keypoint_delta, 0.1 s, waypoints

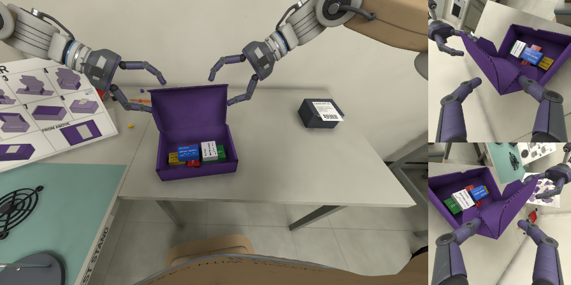R 23 246 396, -77 63 -11, -62 -68 39, 67, tips 0 -43 146, 0 41 147. L -163 246 370, 77 63 11, -48 68 -56, 68, tips 0 43 146, 0 -41 146. Base. Head -9 50. Camera 1272, 0 77 63, 100 0 0

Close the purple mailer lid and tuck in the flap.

R478488493537520510523542499t500501500i500500500 L524489499461519499478542492t500499500i500500500 E505499
